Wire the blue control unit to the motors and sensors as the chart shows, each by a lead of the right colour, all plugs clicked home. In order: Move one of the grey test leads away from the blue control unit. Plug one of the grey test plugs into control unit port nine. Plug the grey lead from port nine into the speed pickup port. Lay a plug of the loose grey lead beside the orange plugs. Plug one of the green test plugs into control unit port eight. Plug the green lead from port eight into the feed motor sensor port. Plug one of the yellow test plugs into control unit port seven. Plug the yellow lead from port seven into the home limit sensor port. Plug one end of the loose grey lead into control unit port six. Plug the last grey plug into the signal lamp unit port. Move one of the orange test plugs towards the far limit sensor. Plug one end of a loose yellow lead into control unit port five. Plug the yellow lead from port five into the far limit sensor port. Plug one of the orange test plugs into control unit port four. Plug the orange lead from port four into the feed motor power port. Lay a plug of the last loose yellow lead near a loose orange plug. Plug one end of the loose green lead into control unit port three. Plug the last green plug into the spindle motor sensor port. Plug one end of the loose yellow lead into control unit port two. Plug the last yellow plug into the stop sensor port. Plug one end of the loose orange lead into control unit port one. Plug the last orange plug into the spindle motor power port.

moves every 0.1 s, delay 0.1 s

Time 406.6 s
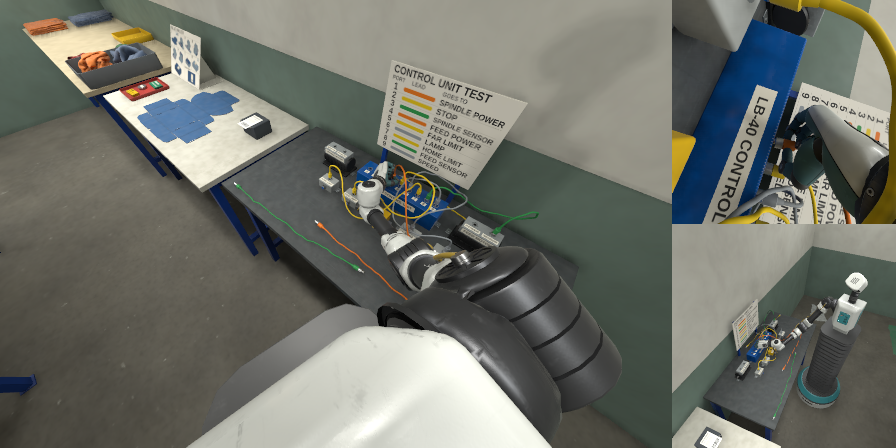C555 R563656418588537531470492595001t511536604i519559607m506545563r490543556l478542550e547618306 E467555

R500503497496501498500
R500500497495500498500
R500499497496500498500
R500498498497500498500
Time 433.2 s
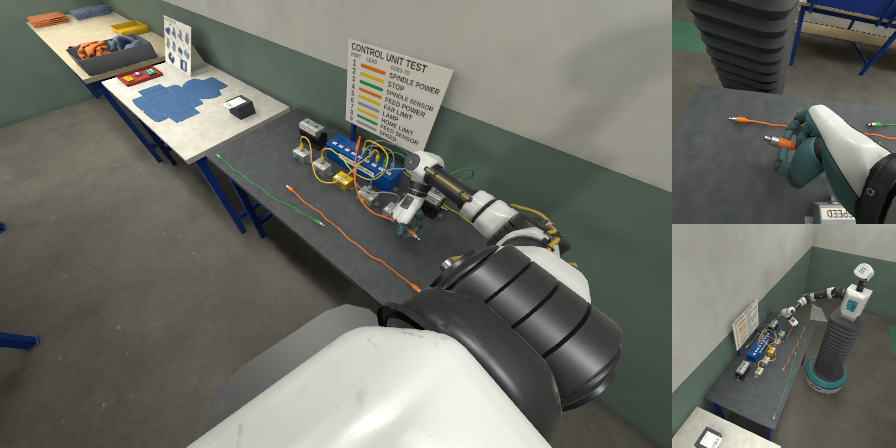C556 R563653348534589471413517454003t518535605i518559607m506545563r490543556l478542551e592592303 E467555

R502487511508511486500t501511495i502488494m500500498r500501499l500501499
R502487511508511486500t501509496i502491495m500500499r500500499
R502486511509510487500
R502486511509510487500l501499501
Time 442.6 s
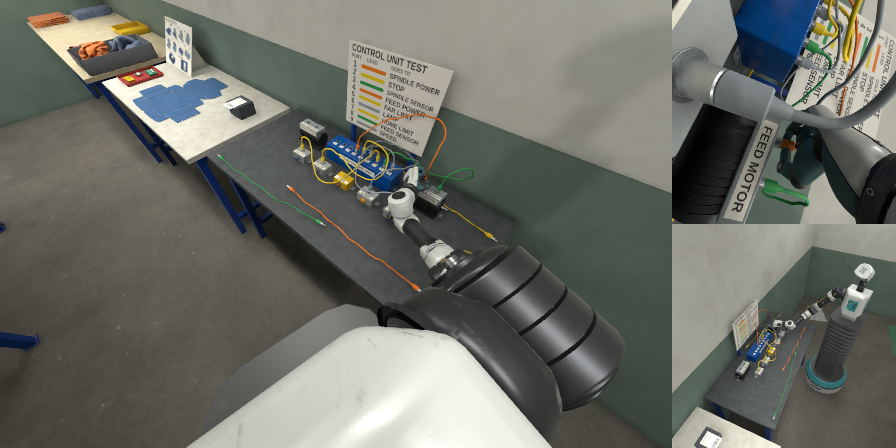C555 R591653409592523532470487595001t513536604i519559607m506545562r490543556l478541551e568617298 E467555

R500507498498500500500
R500503498497500499500
R500499499496500498500
R500496499495500498500
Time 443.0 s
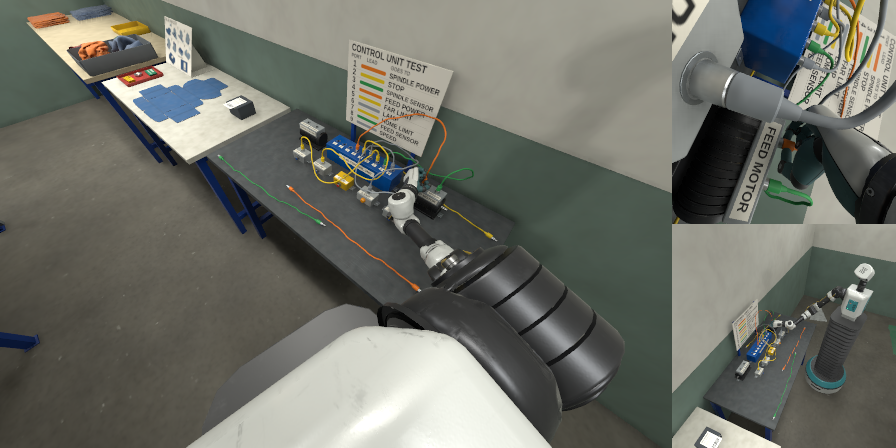C556 R591652409592524532470489595002t513536605i519559607m506545562r490543556l478541551e569616297 E467555

R500495499496500498500
R500495499498500498500
R499495499t504518490i503483490r500501499
Rt504517490
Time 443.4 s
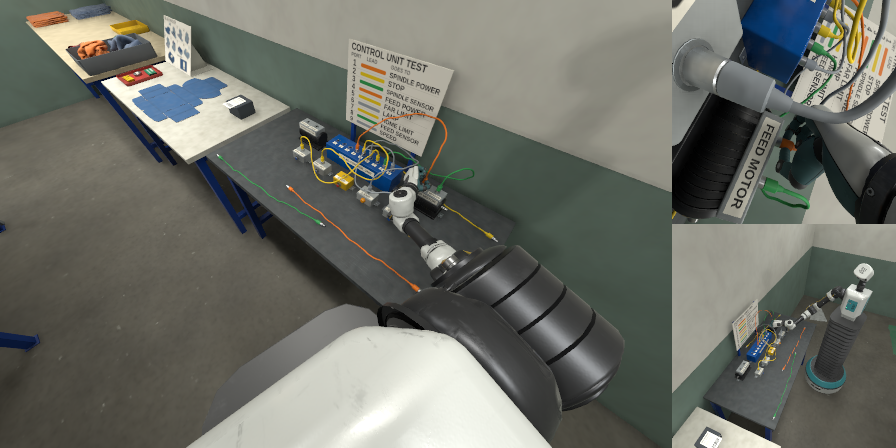C556 R591652408592524531470494595002t515535605i519559607m506545562r490543556l478541551e569616295 E467555

Rt504519488i503481488
Rt504521486i504480486
R499496499500500500500t503517490i503484490
R500497499t501506497i501494497
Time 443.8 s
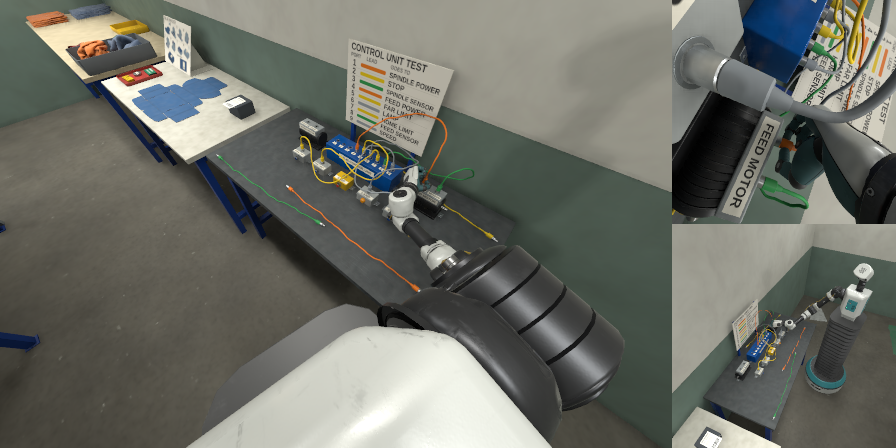C556 R591652408592524531470494595002t516535605i519559607m506545562r490544555l478541551e569616295 E467555

R499497499t500499500i500501500
R494495497t500497500i500503500
R487493495t499495500i499504500
R480492492t499484500i498516499m500499505r500498504l501499504
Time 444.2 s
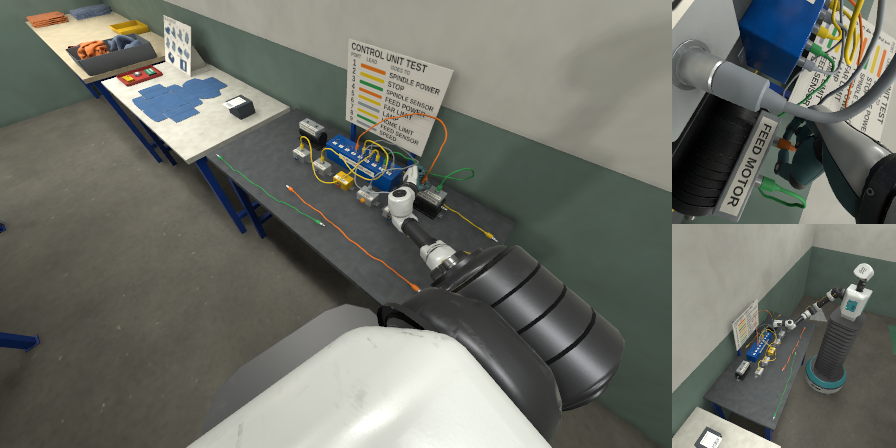C556 R589650407592523531469494595006t516532606i519561607m506545562r490544555l478541551e569617295 E467555

R475490490t498481509i497525512m500499506l501499503
R470486489t499480513i497518512m500500506r500498506l501498506
R466484488t500488510i499508508m500500506r500499503l500500503
R467479488500501501500t500494505i500503503m500499505l500500503
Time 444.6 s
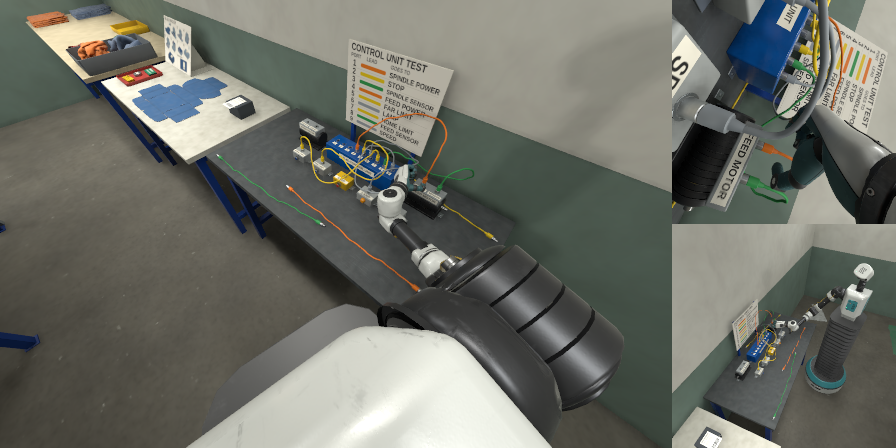C556 R577645403592524531470494595041t514509618i515585619m506545570r490541561l478540556e565620291 E467555

R471473488501502504500t500498502m500499504r500500502
R482463490502505508500t500499501l501500502
R493456491502508512500r500500502
R499454491502509515500m500500501r500500502
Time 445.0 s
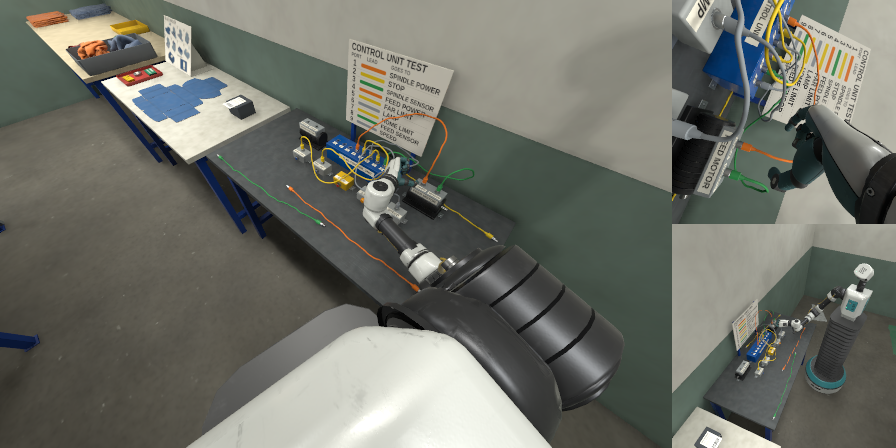C556 R569634399591531527475490596043t515507620i515587620m506543574r490541563l478540558e563622290 E467555

R500458490502510516500r500500502l500499501
R499462488502510516500
R499467488502510516500r500499501
R500472489502510516500
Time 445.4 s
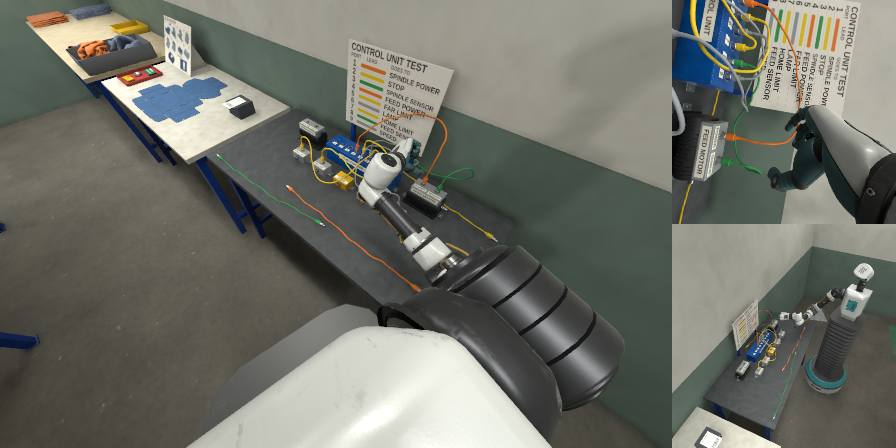C556 R569617394583554515493482598044t515507619i515587620m506543574r490541565l478539560e567617297 E467555

R503477492502510516500
R507483496502510516500
R512488501503510516500
R519494507503510516500
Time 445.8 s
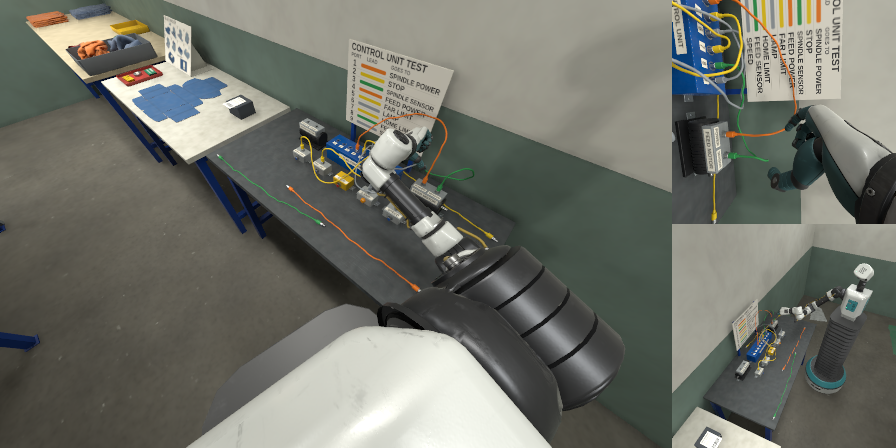C556 R571611392569572507512479597044t515507619i515587620m506543574r490540566l478539560e574609302 E467555

R523499512502510516500t501502497i500495493
R525502515502509514500t502511488i501488487
R522504515502507511500t501511488i501489489
R513502510501503506500t501510491i501490494
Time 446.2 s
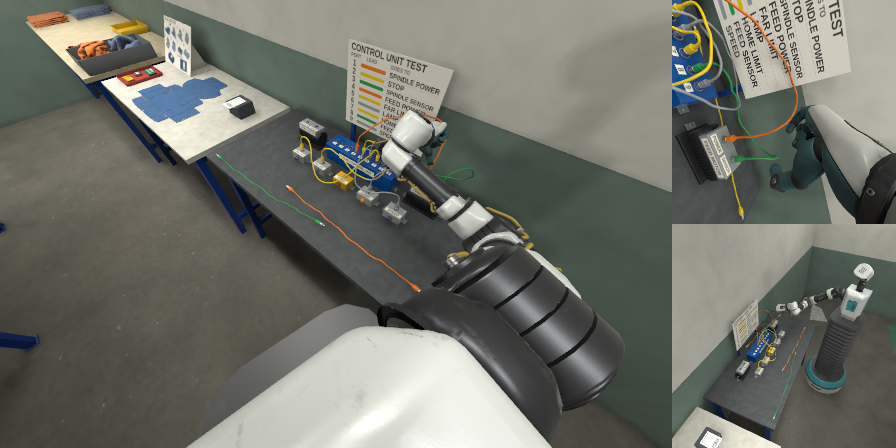C556 R580612397556583501527480594031t516515612i516577611m506543574r490540566l478539560e583600305 E467555

Rt501507497i501494499
R499498499500500500500t501510499i500495500
Ri501495500
Rt500502500i500499500
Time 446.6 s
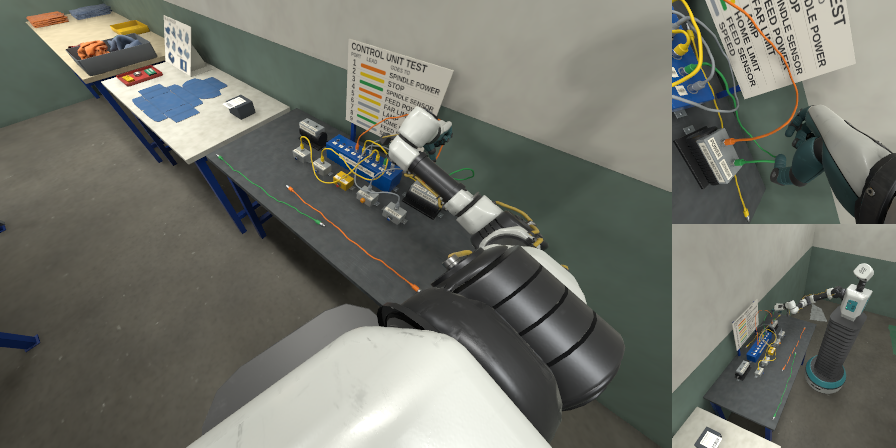C556 R582613398552585500530481594016t517526607i517569608m506543574r490540566l478539560e586596306 E467555

Rt500501498i501492497m500500498r500500499l501500499 B499499498
Rt500499500i500498500m499500500r500500501l501500500 B496496487
Rt500501500r500500501 B490490470
Rt501508498i501493498m500500499r500501499l500500499 B484485453
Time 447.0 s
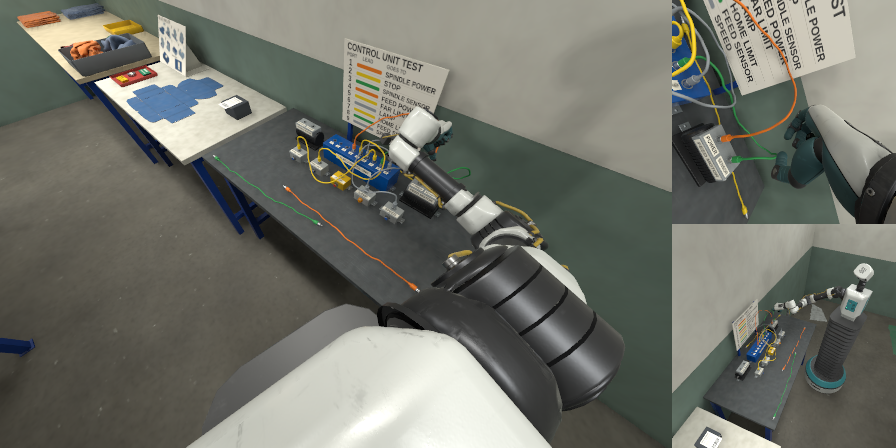C556 R582613398553585500530481594012t517527606i518564607m506543574r490540566l479539559e586596307 E467555

Rt500501500i500498500m501500500r500501500l500501500 B480481442
R503498497i499501501m500500501l500500501 B479480438
Ri499504501r500500501l500500501 B481482444
B485486454
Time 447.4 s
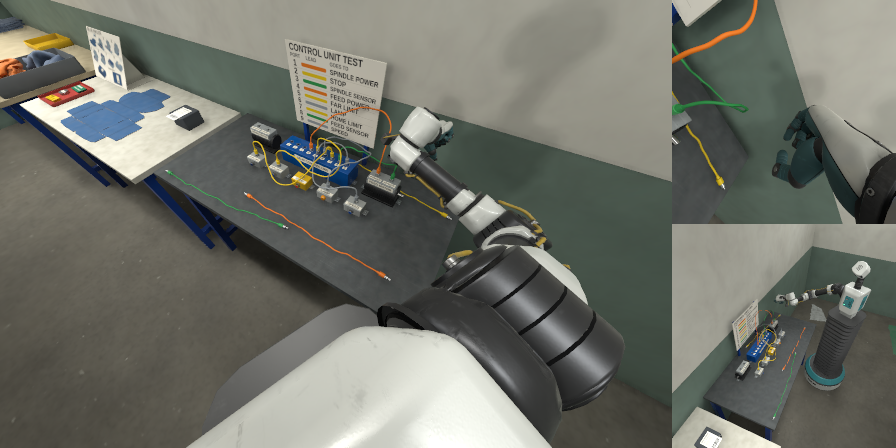C556 R582613398552585501530481594010t517529606i518564608m506543574r490541566l479539560e585596306 E467555

Ri500501500 B491491470
hold
hold
hold
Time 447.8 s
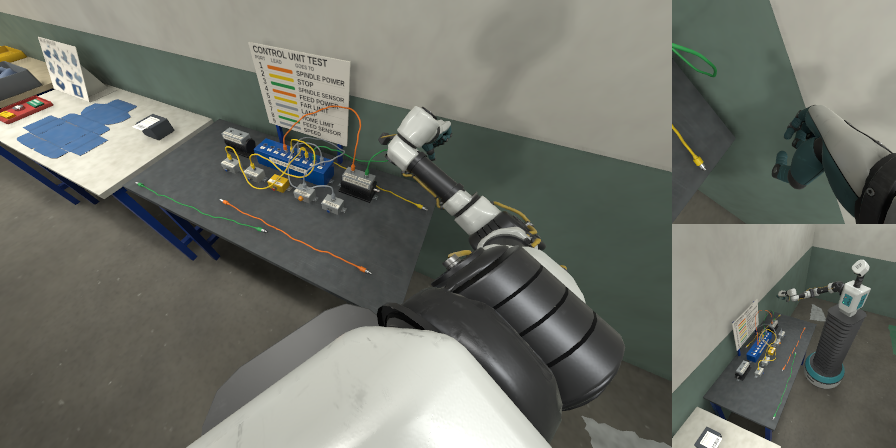C556 R581613399552585501529481594011t517529606i518565608m506543574r490541566l479539560e585597307 E467555

hold
hold
hold
hold
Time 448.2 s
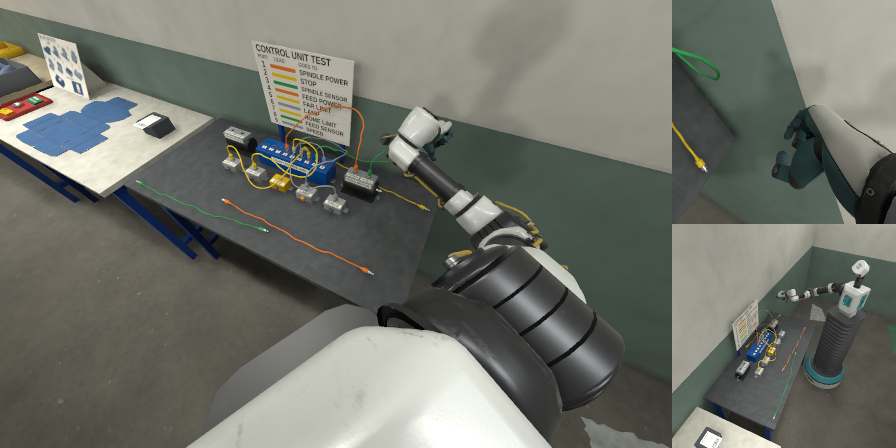C556 R582613398553585500530481594011t517529606i518565608m506543574r490541566l479539560e586596306 E467555

hold
hold
hold
R502511499501502504500
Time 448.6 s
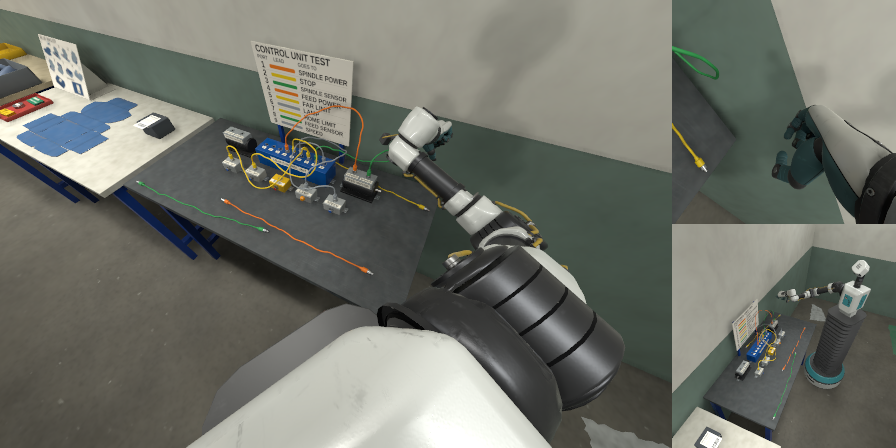C556 R582613398553585501530481594011t517529606i518565608m506543574r490541566l479539560e586596306 E467555

R506525499501505508500
R509537498502507512500
R510545498502508515500
R511549498502509516500
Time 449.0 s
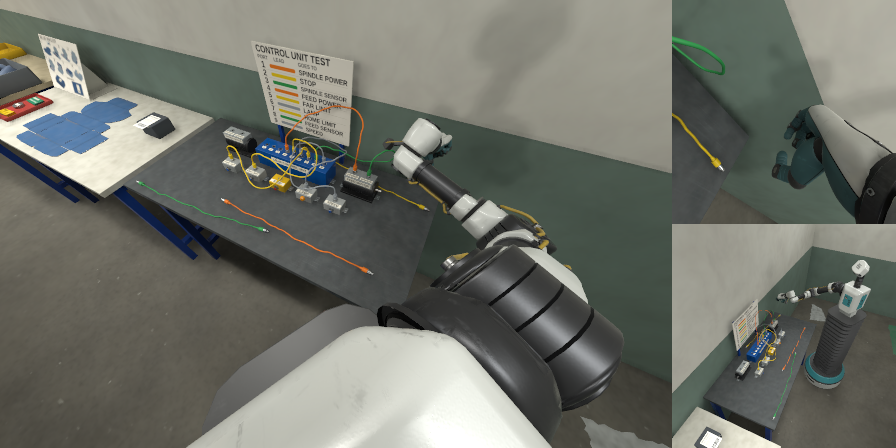C556 R584625398541591499539484591011t517529606i518565608m506543574r490541566l479539560e589596304 E467555

R511550498502510516500
R511550497503510516500
R511549498503509516500
R510548498503508515500
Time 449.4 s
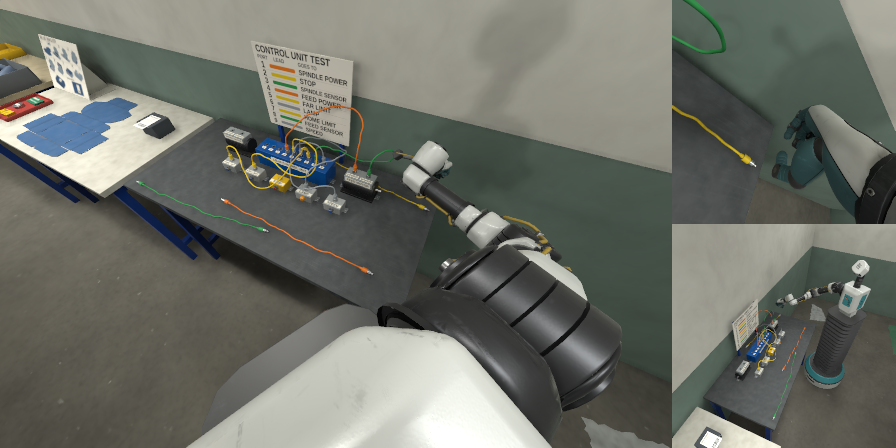C556 R589650397515599498556493583011t517529606i518565608m506543574r490541566l479539560e590599299 E467555

R509546498502508513500
R506538498501506509500
R503530498501503505500
R501521499501501502500
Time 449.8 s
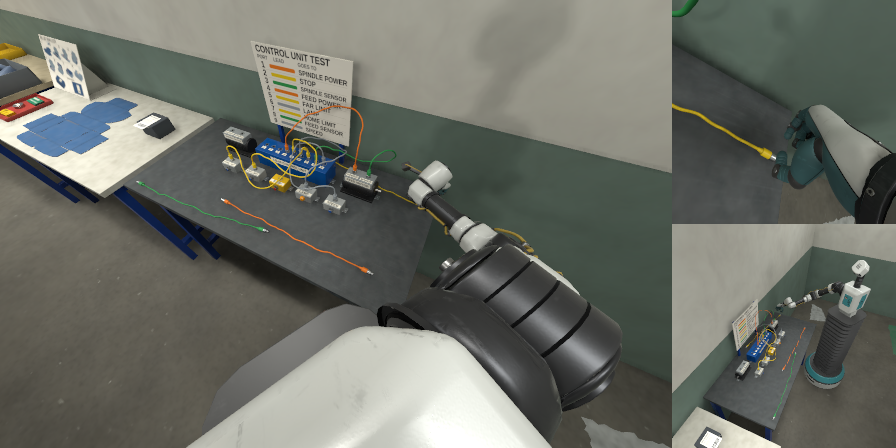C556 R591666397501600499563500578011t517529606i518565608m506543574r490541566l479539560e586603298 E467555

R499514499
R499506499
R499501499
hold
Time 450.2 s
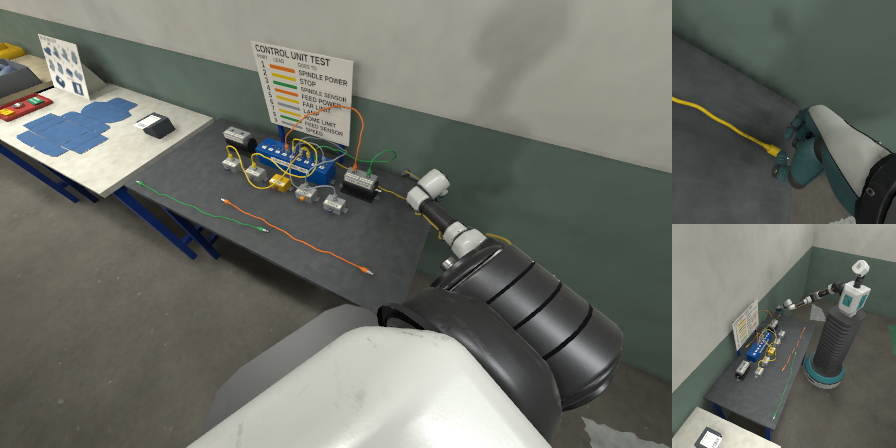C556 R591672397500600500563500577011t517529606i518565608m506543574r490541566l479539560e582607298 E467555

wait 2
R499504499500498500500
R499511499500497500500
R499514499501497500500
R499514499
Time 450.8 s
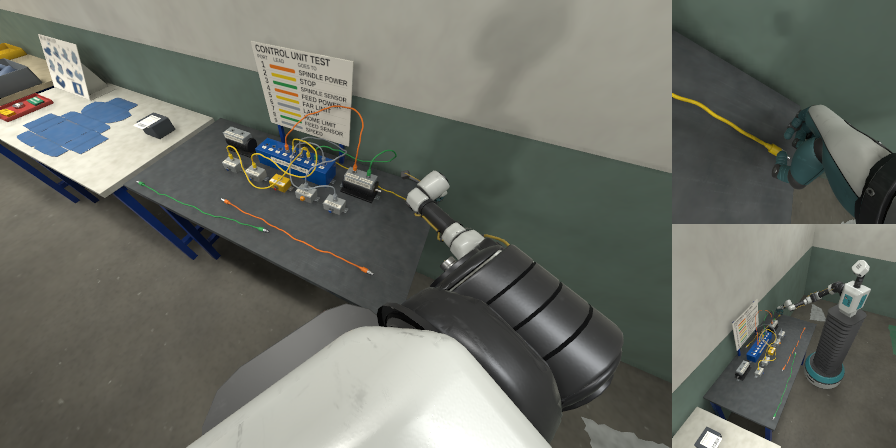C556 R591676397500600500561500579011t517529606i518565608m506543574r490541566l479539560e579609298 E467555

R500512499
R499510499
R499506499
R499504499
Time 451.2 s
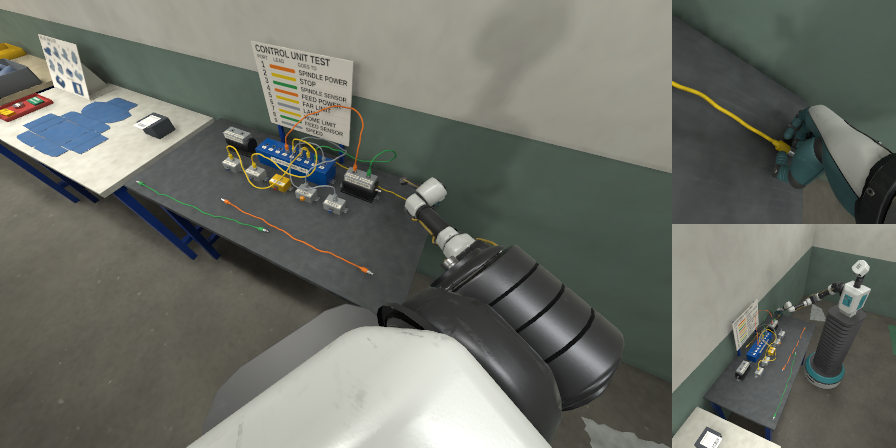C556 R591681397500600500560500580011t517529606i518565608m506543574r490541566l479539560e577610298 E467555

hold
hold
hold
Rt500505500i500495500
hold
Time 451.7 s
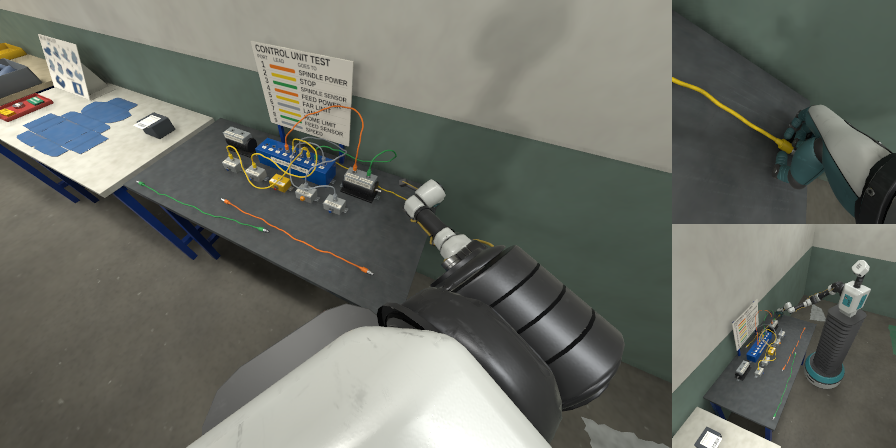C556 R591682397500600501560500580011t517529606i518565608m506543574r490541566l479539560e576611298 E467555

Ri501495500
Ri501495500
Rt501501498i501496497m500500499
Rt502511493i502488492m500500497r500500497l500500498
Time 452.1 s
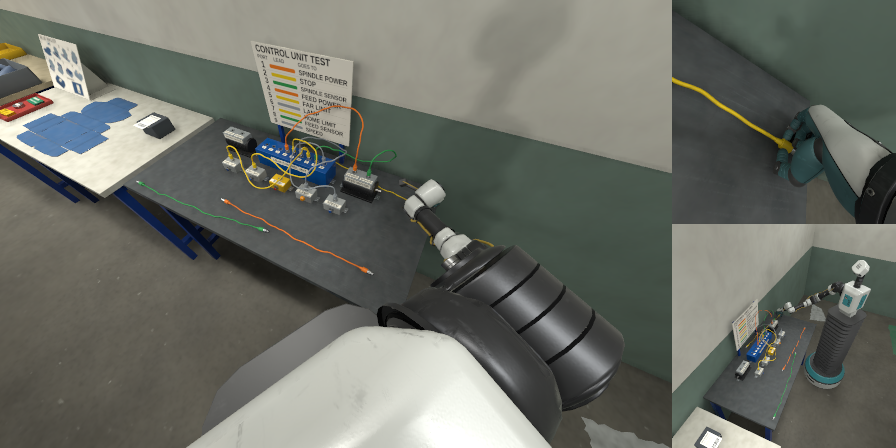C556 R591682397500600501560500580004t517533607i518560608m506543574r490541566l479539560e576611298 E467555

Rt503520488i504481487l501500497
Rt503522487i504481487m500500497r500500497
Rt503522488i505479487m500500497r500500497l501501497
Rm500500497r500500497
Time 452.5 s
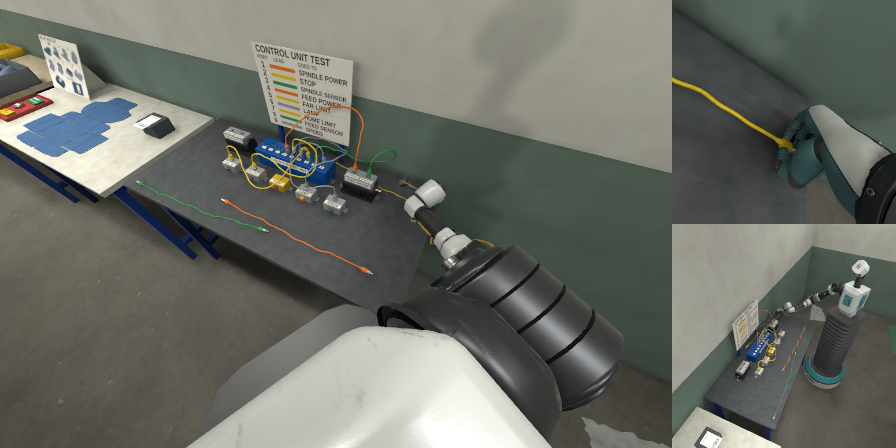C556 R591682397500600501560500580001t518535604i519559607m506543571r490540563l479539557e576611298 E467555

Ri505478486m500500497r500500497l500500498
Rm500500497r500500497l500500498
hold
Ri505478484m500500497r500501497l500501498
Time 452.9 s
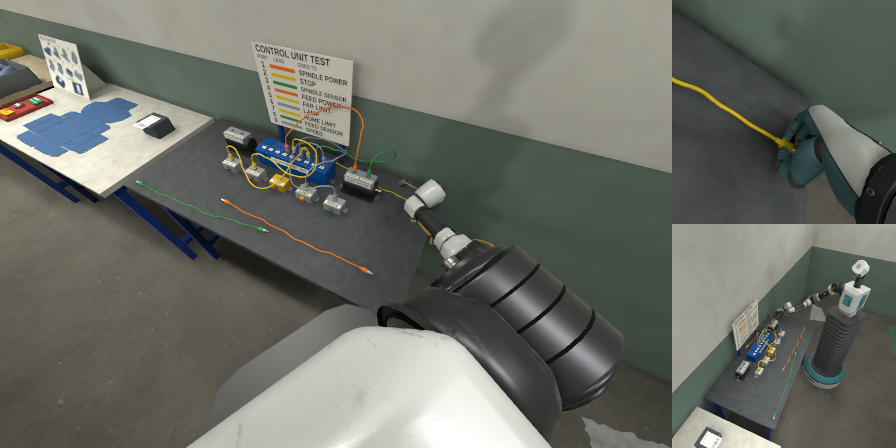C556 R591682397500600501560500580001t518535605i518558608m506543567r490540559l479540554e576611298 E467555

hold
hold
R500486499m500501498r499501499l500501499
R500474499
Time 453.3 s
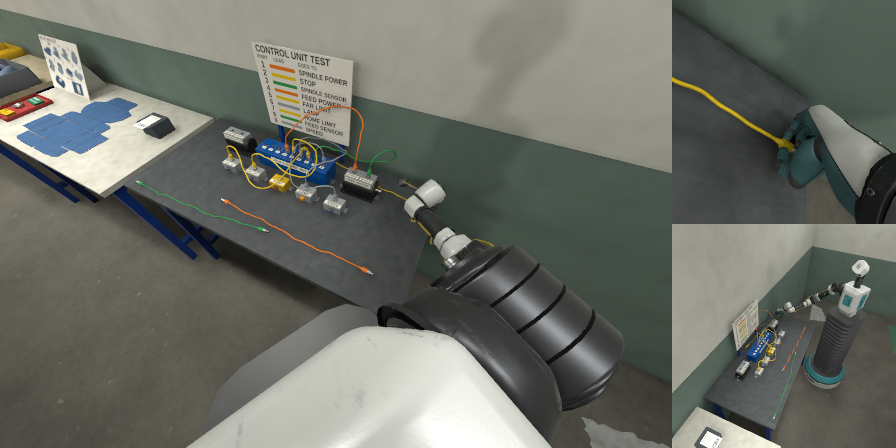C556 R591680397500600501561500580001t518535605i519558608m506544564r490541557l478541552e577610298 E467555

R500462499
R499456499m500501500r500501499l500500499
R499451500
R498451501500499499500
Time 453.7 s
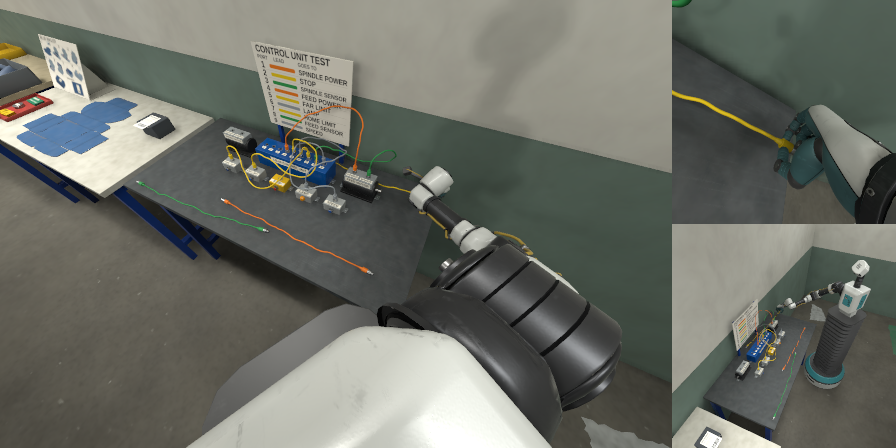C556 R591664397500600501560499580002t518535605i519558608m506545563r490543556l478542551e589601297 E467555

R494450503501498498500
R490450505502497497500
R486448509503495495500
R483448511504494493500
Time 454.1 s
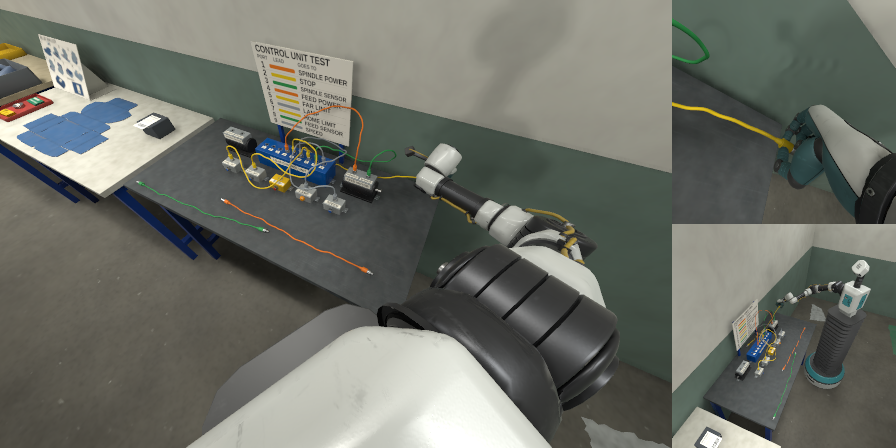C556 R588643399505600504557494582002t518535605i519558608m506545563r490543556l478542551e598586300 E467555

R482446513505494491500
R482446512505495491500
R484446511505495492500
R485445511505496491500
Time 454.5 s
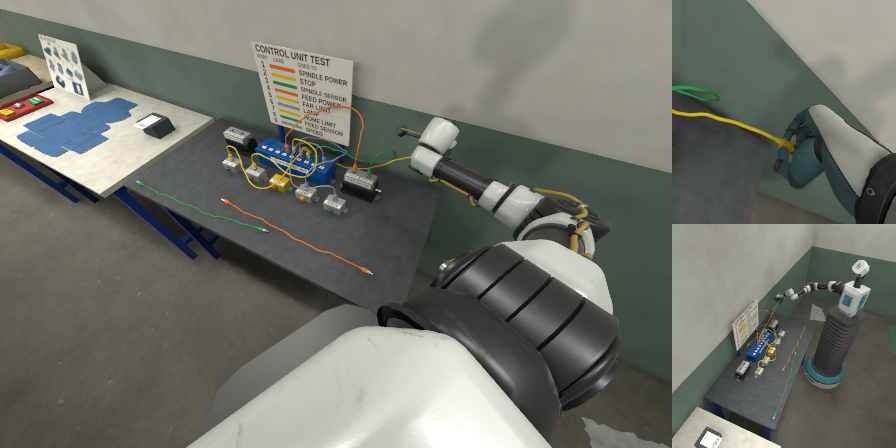C556 R582621405517598512548481586002t518535605i519558608m506545563r490543556l478542551e598580304 E467555

R486445510504496491500
R486447508503497491500
R488446507503498491500
R488446507503498491500
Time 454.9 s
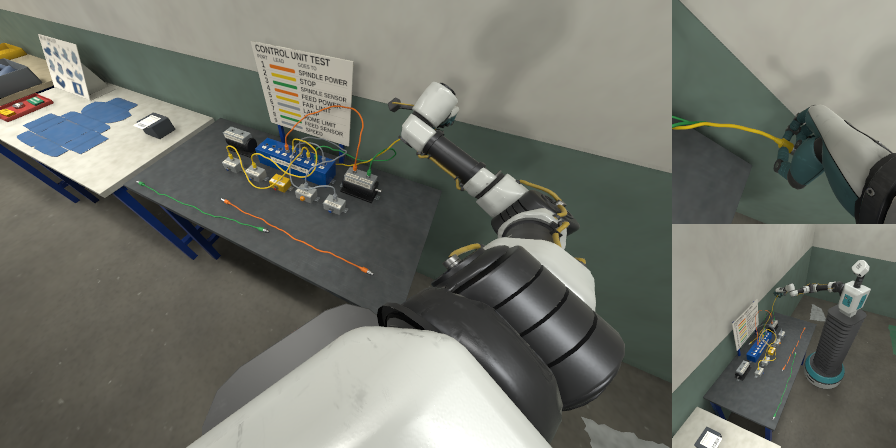C556 R578601409527595517542472586002t518535605i519558608m506545563r490543556l478542551e592585309 E467555

R490444506502498491500
R492444504502499491500
R494443502501500491500
R495443501501500491500
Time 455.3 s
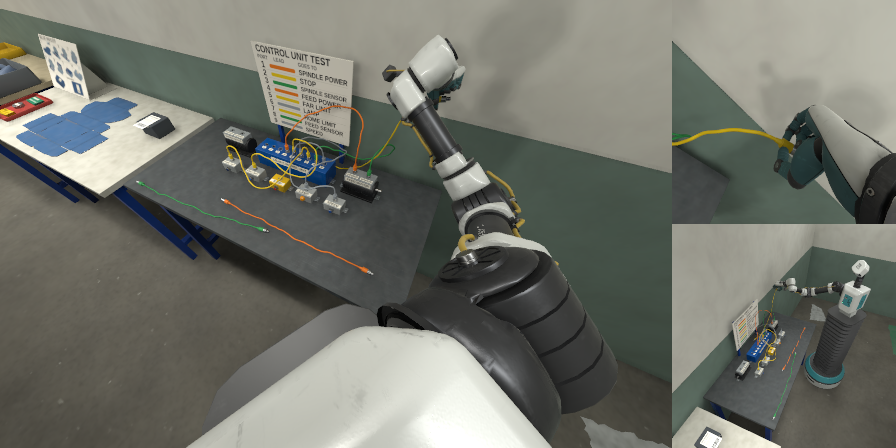C556 R575578411539590521536465586002t518535605i519558608m506545563r490543556l478542551e577590320 E467555

R496444499500500492500
R498443498500500493500
R500442496499501493500
R502443494499501493500
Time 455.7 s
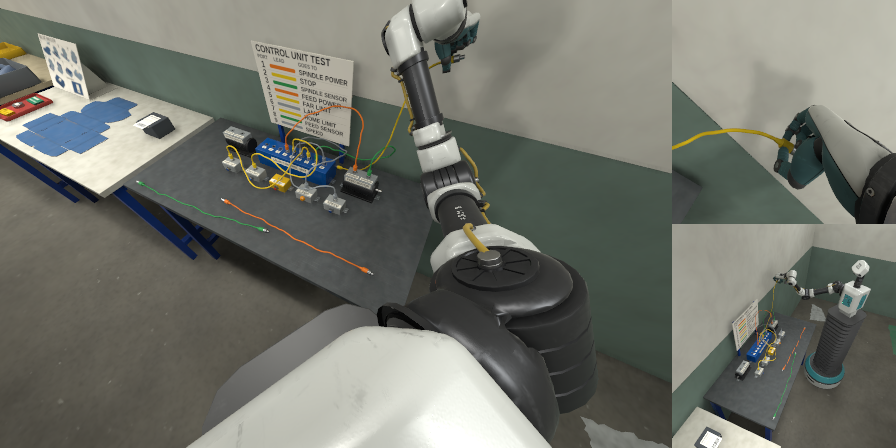C556 R574554412548585520532461586002t518535605i519558608m506545563r490543556l478542551e560584331 E467555

R503443491499501493500
R505444489499501494500
R507445488498501495500
R509445487497501495500
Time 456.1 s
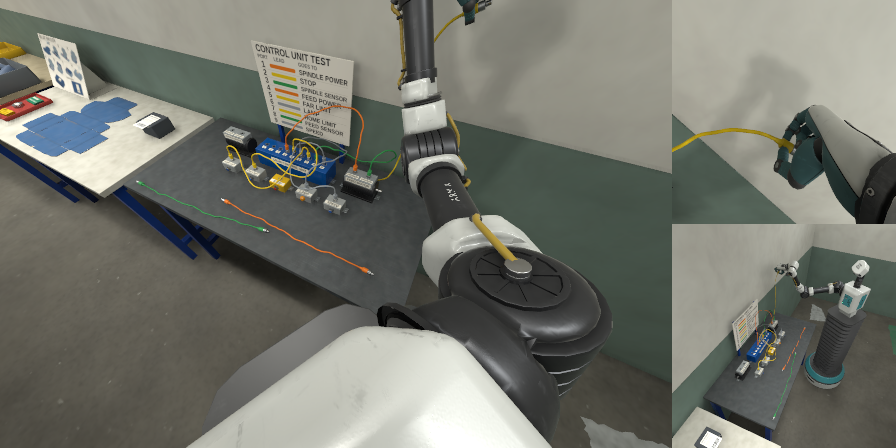C556 R577528408557581516530461587002t518535605i519558608m506545563r490543556l478542551e544566341 E467555

R511446486497501495500
R512446484497501496500
R514447482497501497500
R514450481497500497500
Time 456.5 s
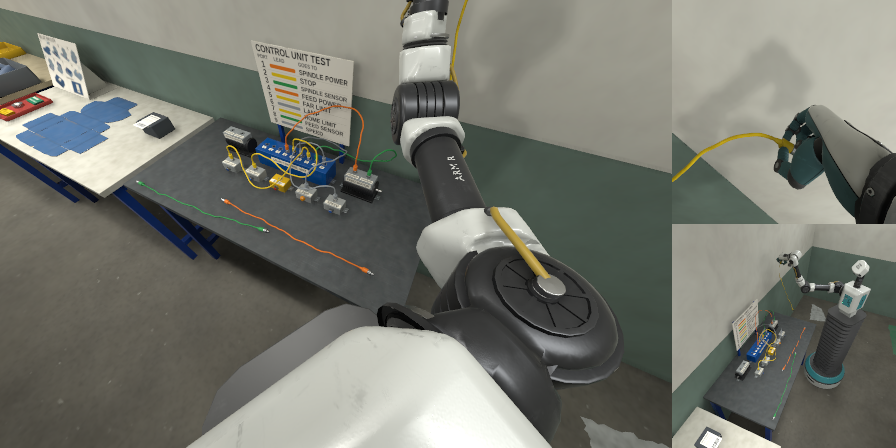C556 R583506402561578511529464589002t518535605i519558608m506545563r490543556l478542551e537545343 E467555

R513456482498500497500
R511464485498500498500
R506480491
R502492496
